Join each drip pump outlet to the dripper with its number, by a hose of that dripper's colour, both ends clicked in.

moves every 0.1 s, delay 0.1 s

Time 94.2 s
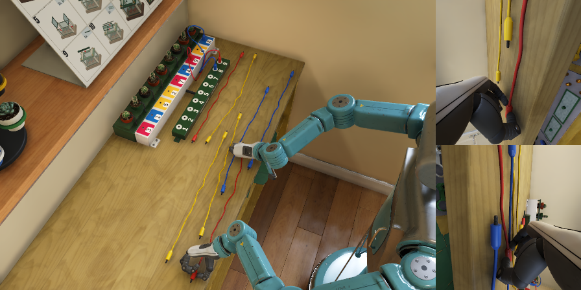C554 R526807470507570571400500510006t518532606i518564608m506543574e608756472 L482807348472571435592500461007t517468606i518437608m507457574e545744307

Rt500501500i501494500 Li500505500
Rt500502500i501494499 Lt500498500i500505500
Rt500502500i501494499 Li501505500
Rt500503500i501496499 Lt500501500i500503500
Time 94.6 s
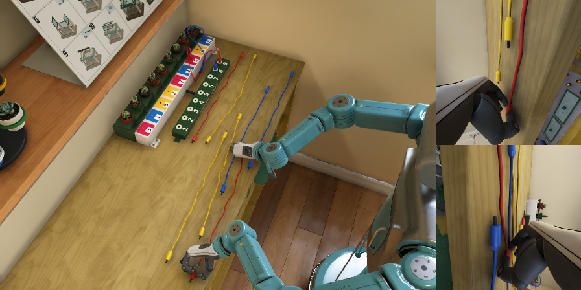C554 R526807470507570571400499510003t518534607i518560609m506543574e607756472 L481807348472571435592501461003t517467606i518440608m507457574e544744307

Rt501505497i502492496m500500499 Lt501495497i501507496m500500499
Rt502513492i503485491m500500497 Lt502487493i503513492m500500497
Rt502519488i504480486 Lt503481489i504517488
Ri504480487m500500497 Lm500500497
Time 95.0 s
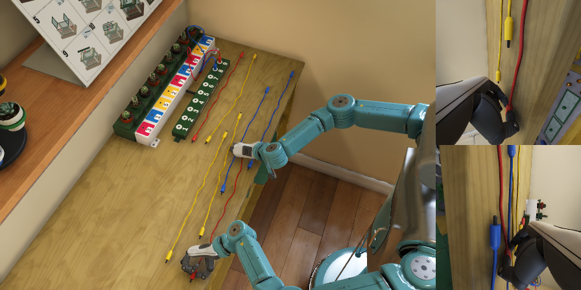C554 R526807470507570571401499510001t518535606i519559608m506543572e607756472 L481807348472571435592501461001t518466606i520442607m507456572e545744307

Rm500500497 Lt503481489i502519488m500500497
Rm500500497 Lm500500497
Rm500500497 Lm500500497
Rm500500497 Lt503481488m500500497
hold
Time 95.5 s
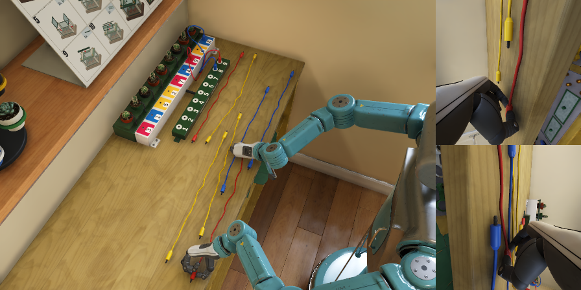C554 R526807470507570571400499510001t518535606i518559608m506543568e607756472 L482807348472571435592501460002t517466606i518442608m507456568e545744307

R501502500m500500497 L501503500m500500497
R500496499 L501499501
R500487498499500500500 L502495503
R499475497497502502500t502518489i504481488m500501498e498487506 L502487503m500499498
R499467497494505505500t502514492i504484491e498484507 L501481503t501484490i503515490
